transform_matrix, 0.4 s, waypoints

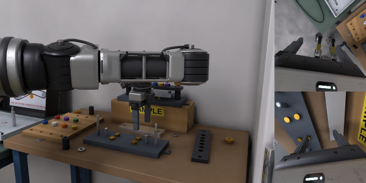R 329 -456 46, 0 -1 -100, 80 -61 0, 82. L 368 167 245, 0 0 -100, 0 -100 0, 110. Base. Camera -522 -287 347, 96 -17 -21, -18 -98 0
right matrix: 0.606 0.795 -0.003 0.329 0.795 -0.606 -0.005 -0.456 -0.006 0.001 -1.000 0.046; gripper: 0.082
left matrix: 1.000 0.001 0.002 0.368 0.001 -1.000 0.000 0.167 0.002 0.000 -1.000 0.245; gripper: 0.110
base: 0.000 0.000 0.000

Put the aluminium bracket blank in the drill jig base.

right matrix: 0.620 0.784 0.005 0.386 0.784 -0.620 -0.002 -0.458 0.002 0.006 -1.000 0.027
left matrix: 1.000 0.001 0.001 0.368 0.001 -1.000 0.000 0.167 0.001 0.000 -1.000 0.244
